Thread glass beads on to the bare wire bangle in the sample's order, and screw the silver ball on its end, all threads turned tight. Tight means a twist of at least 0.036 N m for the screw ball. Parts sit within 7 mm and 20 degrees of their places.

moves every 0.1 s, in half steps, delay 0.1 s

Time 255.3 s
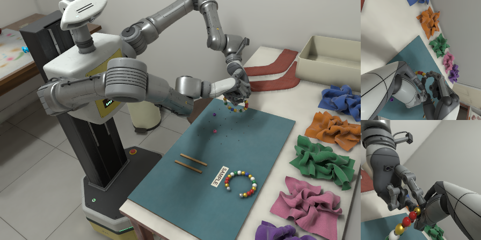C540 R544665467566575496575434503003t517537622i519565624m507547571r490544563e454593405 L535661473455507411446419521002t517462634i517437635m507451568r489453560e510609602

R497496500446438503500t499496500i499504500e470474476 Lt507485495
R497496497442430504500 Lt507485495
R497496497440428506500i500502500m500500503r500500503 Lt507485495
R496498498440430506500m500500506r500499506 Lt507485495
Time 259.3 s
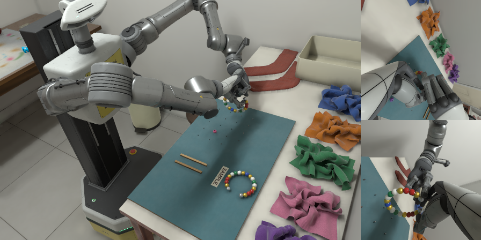C540 R544665467567574495544467584010t517532622i518569624m507547577r490543568e446592396 L535661473455507411446419521002t517462634i517437635m507451568r489453560e510609602

Rm500500503 Lt507485495
Ri499499500 Lt507485495
Rt501504500i500495500 Lt507485495
R496496498499498501500t501505500 Lt507485495
Rt501505500i501494500 Lt507485495
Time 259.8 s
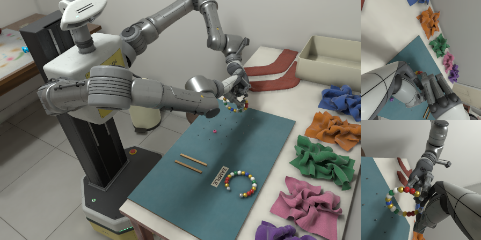C540 R544665467566575495543467584006t517535622i518567624m507547580r490544571e446592395 L535661473455507411446419521002t517462634i517437635m507451568r489453560e510609602

R497498500497498500500t501505500i501494500 Lt507485495
Rt501505500i500497500 Lt507485495
R497498500500500500500t500502499i500497498 Lt507485495
R497498500518518499500t500505498i501494496m500500498r500500498 Lt507485495
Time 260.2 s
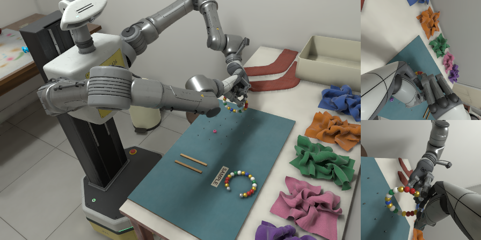C540 R544665467566575495542469585001t518538623i519564625m507547580r490544571e446592395 L535661473455507411446419521001t517461634i517437635m507451568r489453560e510609602

R497498500540544496500t501507497i502491495m500500496r500500497 Lt507485495
R496498501553562495500t500508497i501493496r500500497e520470555 Lt507485495
R497498500555566496500t501508497i501493497m500500497r500500497 Lt507485495
R497500497557566494500t500508497m500500497r500500497e532510538 Lt507485495
